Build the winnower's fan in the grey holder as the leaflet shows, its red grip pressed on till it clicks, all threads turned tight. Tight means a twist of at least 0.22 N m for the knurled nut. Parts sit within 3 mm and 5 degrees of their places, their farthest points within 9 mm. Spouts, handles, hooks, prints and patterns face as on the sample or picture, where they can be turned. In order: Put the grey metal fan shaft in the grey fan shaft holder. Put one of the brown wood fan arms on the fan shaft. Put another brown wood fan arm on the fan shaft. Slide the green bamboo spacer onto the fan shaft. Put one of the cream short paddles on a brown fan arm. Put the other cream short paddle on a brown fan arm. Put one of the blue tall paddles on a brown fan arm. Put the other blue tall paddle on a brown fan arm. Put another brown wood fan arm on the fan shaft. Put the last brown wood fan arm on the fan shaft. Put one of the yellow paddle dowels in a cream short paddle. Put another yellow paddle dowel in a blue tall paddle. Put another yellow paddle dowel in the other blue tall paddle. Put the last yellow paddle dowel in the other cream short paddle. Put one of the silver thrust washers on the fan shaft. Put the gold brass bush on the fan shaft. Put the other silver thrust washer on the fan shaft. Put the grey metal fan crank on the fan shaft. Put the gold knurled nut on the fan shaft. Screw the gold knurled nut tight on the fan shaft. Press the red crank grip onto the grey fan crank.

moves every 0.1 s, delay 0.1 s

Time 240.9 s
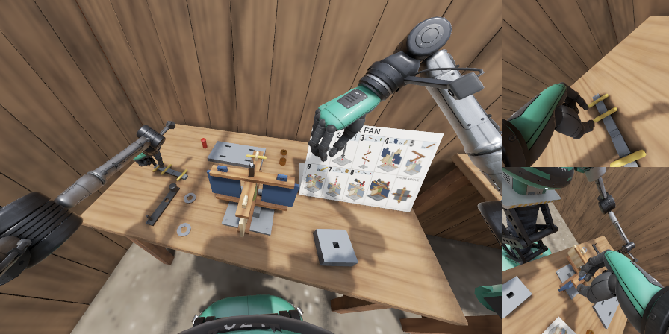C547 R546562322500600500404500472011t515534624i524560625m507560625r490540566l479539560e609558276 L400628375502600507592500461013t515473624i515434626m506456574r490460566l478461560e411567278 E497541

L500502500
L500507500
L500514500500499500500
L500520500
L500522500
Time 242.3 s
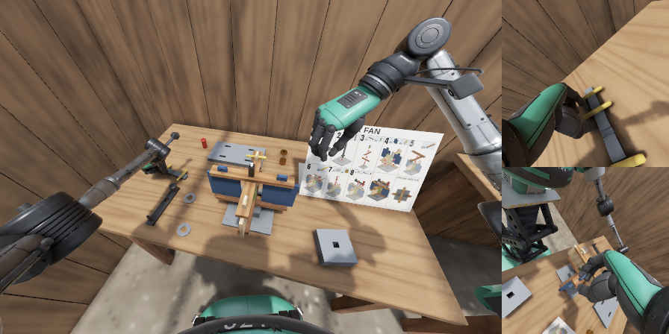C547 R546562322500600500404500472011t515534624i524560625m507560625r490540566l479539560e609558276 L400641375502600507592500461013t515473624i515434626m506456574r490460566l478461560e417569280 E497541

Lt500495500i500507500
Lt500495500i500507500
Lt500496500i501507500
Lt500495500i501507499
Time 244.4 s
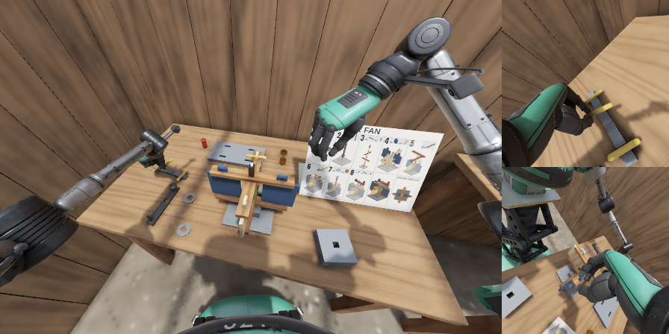C547 R546562322500600500404500472011t515534624i524560625m507560625r490540566l479539560e609558276 L404629374502600506587501450000t515465624i517445626m507456563r490458556l478459551e408567276 E497541

L531469495498520501500
L531470496499520501500
L530471498499519501500e491490499
L530472499499520501500
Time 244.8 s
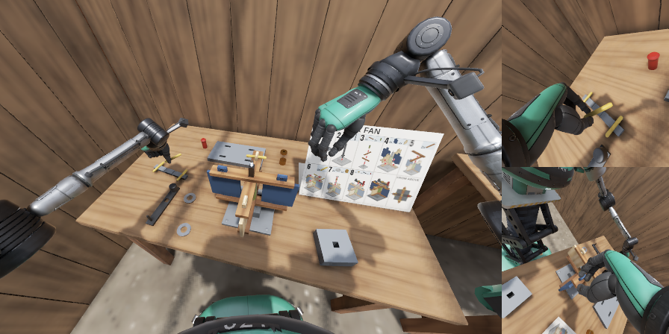C547 R546562322500600500404500472011t515534624i524560625m507560625r490540566l479539560e609558276 L417616372501600503570502429000t515465625i517445626m507455562r490457555l478458550e402565273 E497541

L529473499499520501500
L529474499499520500500
L528475500499519501500
L528476501499519501500
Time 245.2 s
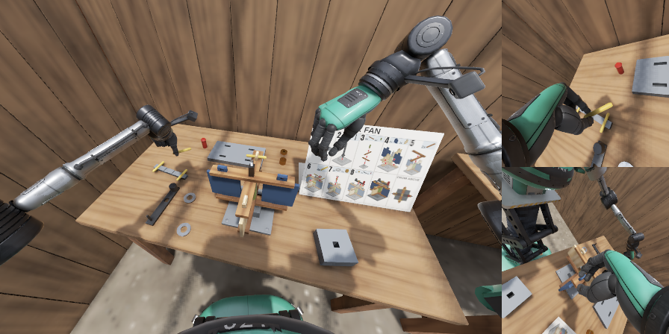C547 R546562322500600500404500472011t515534624i524560625m507560625r490540566l479539560e609558276 L429605371500600502547501412000t515465625i517445626m507455562r490457555l478458550e400561273 E497541

L528477502499519501500
L529478502499520501500
L529479502500520501500
L529480503500520501500
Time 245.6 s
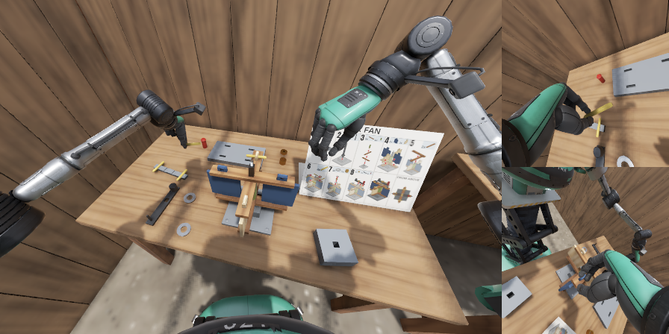C547 R546562322500600500404500472011t515534624i524560625m507560625r490540566l479539560e609558276 L441596372498600500522501402000t515465625i517445626m507455562r490457555l478458550e402558276 E497541

L528480503500519501500e507490510
L529481503500519501500e509489511
L529481504500519501500
L530483504500520501500
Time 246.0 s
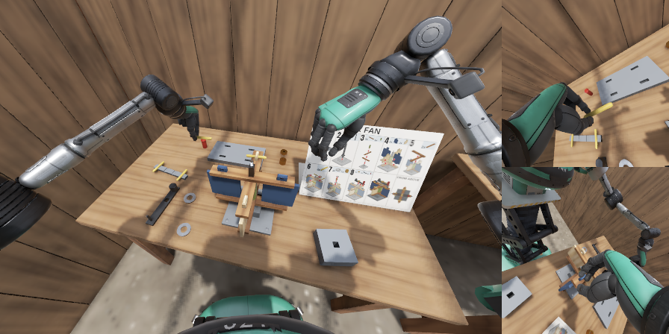C547 R546562322500600500404500472011t515534624i524560625m507560625r490540566l479539560e609558276 L452588373497600501494501400000t515465625i517445626m507455562r490457555l478458550e405555280 E497541

L530485503501520501500t503490497i501509497
L531485503501519501500
L532486503501519501500
L532487503501519501500
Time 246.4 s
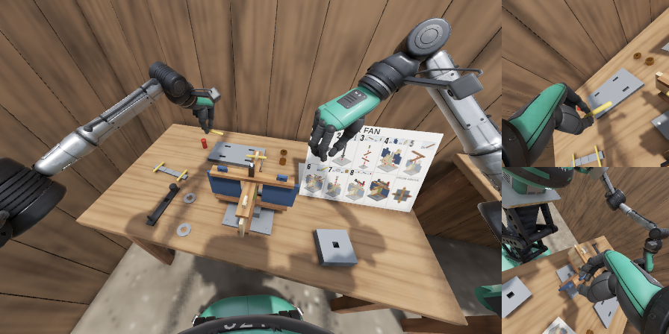C547 R546562322500600500404500472011t515534624i524560625m507560625r490540566l479539560e609558276 L465582375495600503467501406000t516465625i517445626m507455562r490457555l478458550e411552285 E497541

L532489503501520501500
L533490502501520501500
L534492501501519501500
L534494500501519501500
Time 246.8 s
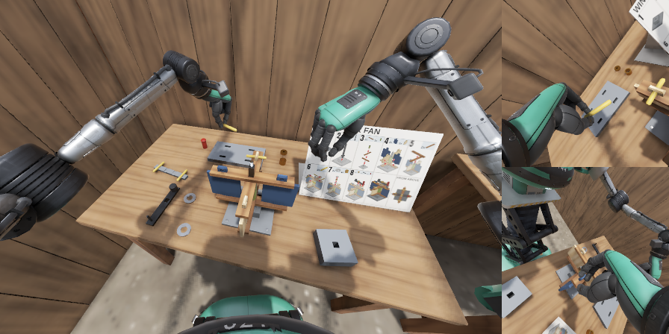C547 R546562322500600500404500472011t515534624i524560625m507560625r490540566l479539560e609558276 L478577377494600505442501419000t517465625i516445626m507455562r490457555l478458550e419550290 E497541

L535495499501519501500
L535497497501520501500
L536498496502520500500t500491497
L536500494502519500500
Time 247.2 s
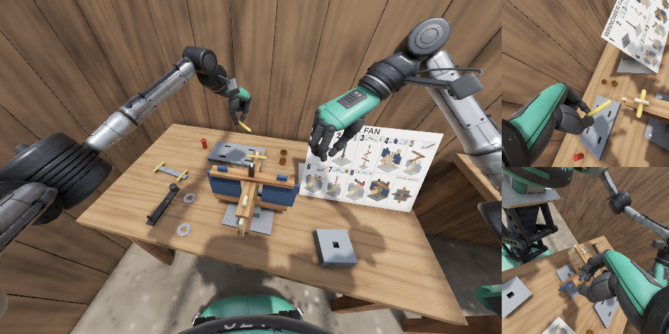C547 R546562322500600500404500472011t515534624i524560625m507560625r490540566l479539560e609558276 L492575377494600508422500437000t517465625i516445626m507455562r490457555l478458550e429548294 E497541

L536502492502519500500
L536504490501519501500e524495504
L536506487501519501500
L535508484502519500500
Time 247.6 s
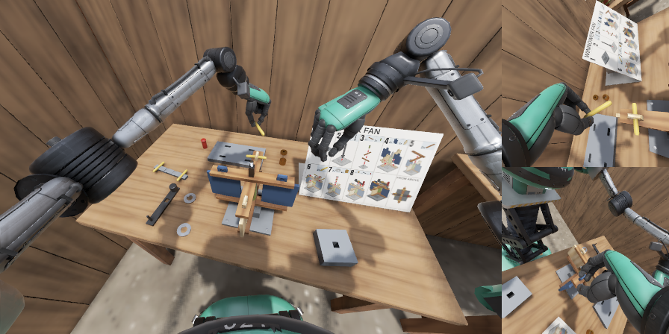C547 R546562322500600500404500472011t515534624i524560625m507560625r490540566l479539560e609558276 L507576374496599511408501461000t516465624i516445626m507455562r490457555l478458550e439546296 E497541

L534510480502520500500
L532512476501520500500
L528514471501519500500
L522516466501519500500
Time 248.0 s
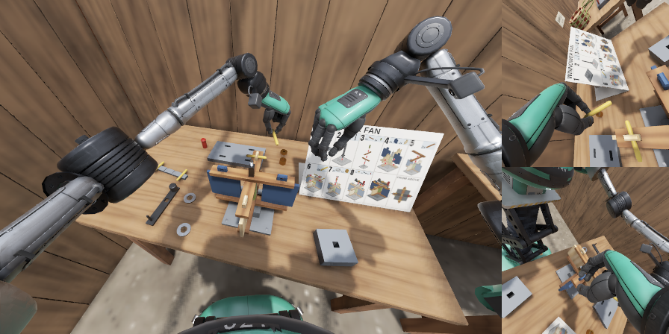C547 R546562322500600500404500472011t515534624i524560625m507560625r490540566l479539560e609558276 L522580367499599514401501488000t516465624i516445626m507455562r490457555l478458550e448547296 E497541

L515516463501518499500
L506515464501516499500
L500512471501511500500e485513496
L497507481
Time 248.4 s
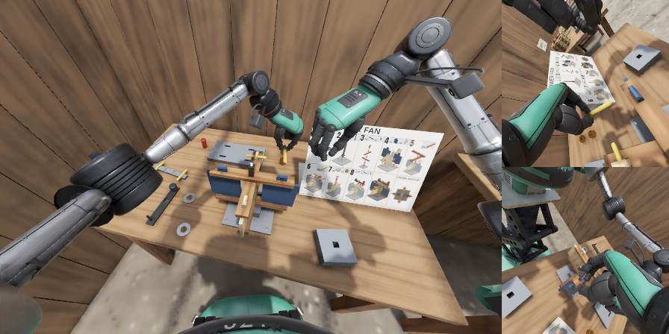C547 R546562322500600500404500472011t515534624i524560625m507560625r490540566l479539560e609558276 L529586352503599516401501513000t516465624i516445626m507455562r490457555l478458550e446555294 E497541

L498503490499502500500
L499502495
hold
hold
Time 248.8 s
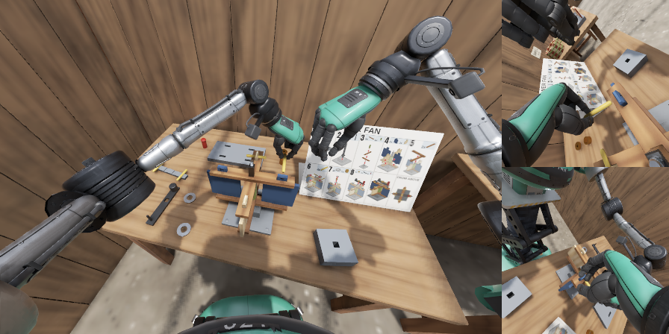C547 R546562322500600500404500472011t515534624i524560625m507560625r490540566l479539560e609558276 L528588347504599516402501519000t516465624i516445626m507455562r490457555l478458550e443557293 E497541

hold
hold
L499500498
L498501496
L498503496500499500500
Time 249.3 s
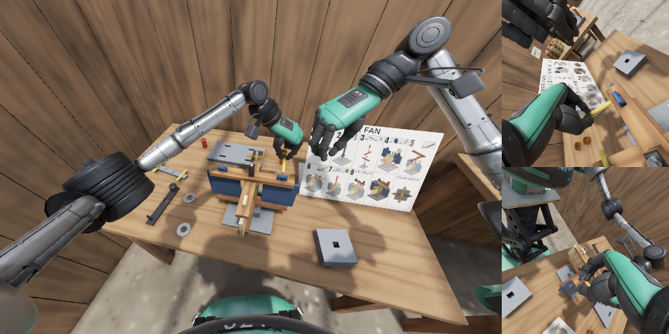C547 R546562322500600500404500472011t515534624i524560625m507560625r490540566l479539560e609558276 L528589346504599516402501519000t516465624i516445626m507455562r490457555l478458550e442557293 E497541

L499505497
L499505499
L500504500
hold
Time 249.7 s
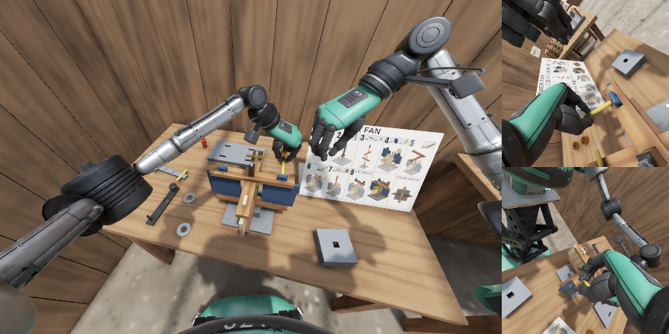C547 R546562322500600500404500472011t515534624i524560625m507560625r490540566l479539560e609558276 L527590345504599516402501518000t516465624i516445626m507455562r490457555l478458550e441558293 E497541

hold
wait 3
L500500498
L500501497500499500500
L499502495
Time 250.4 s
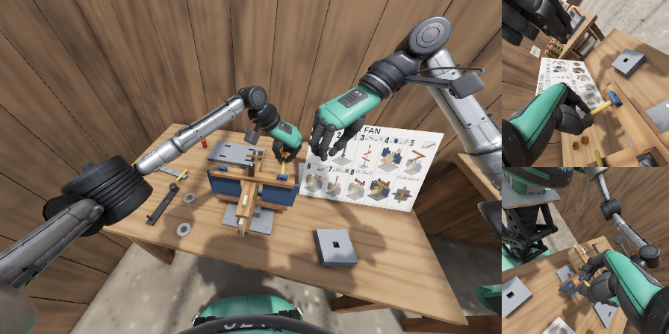C547 R546562322500600500404500472011t515534624i524560625m507560625r490540566l479539560e609558276 L528591345504599516402501518000t516465624i516445626m507455562r490457555l478458550e441559292 E497541

L498502494
L498502494
L499502494
L500501495
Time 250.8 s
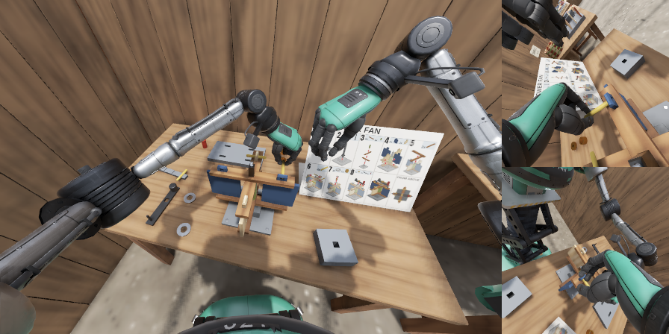C547 R546562322500600500404500472011t515534624i524560625m507560625r490540566l479539560e609558276 L527592343504599516401501517000t516465624i516445626m507455562r490457555l478458550e439560292 E497541

L499501497
L499501498
hold
hold
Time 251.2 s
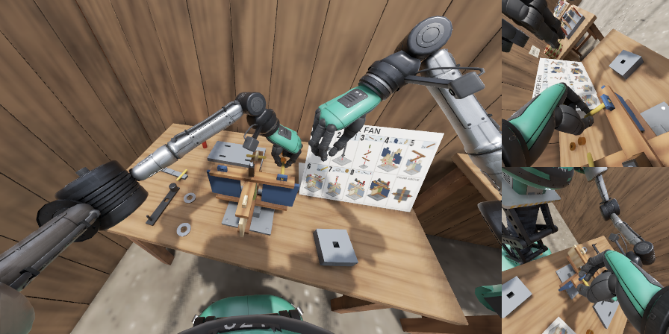C547 R546562322500600500404500472011t515534624i524560625m507560625r490540566l479539560e609558276 L527592341504599516401501517000t516465624i516445626m507455562r490457555l478458550e438561291 E497541

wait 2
L500500496
L499501492501499500500
L498501488
L497500486
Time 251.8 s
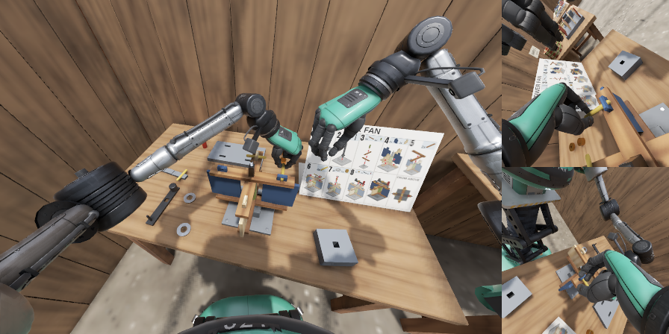C547 R546562322500600500404500472011t515534624i524560625m507560625r490540566l479539560e609558276 L527593340504599516401501516000t516465624i516445626m507455562r490457555l478458550e437561291 E497541

L497500487
L498500489
L499500493
hold
